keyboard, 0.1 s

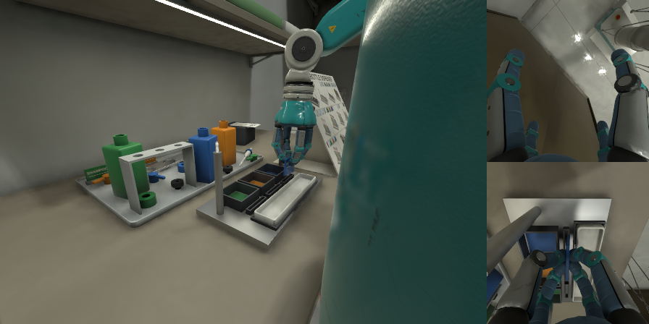R 105 150 416, -4 100 -7, 16 -6 -99, 3, tips 0 -9 123, 8 0 123, 0 8 123, -9 0 122. L -444 -59 -293, 0 100 0, 51 0 86, 126, tips 0 73 123, 73 0 123, 0 -73 123, -73 0 123. Base. Head -60 20. Camera 218, 0 35 94, 100 0 0

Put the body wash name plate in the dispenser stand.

R> f1 w1 x3
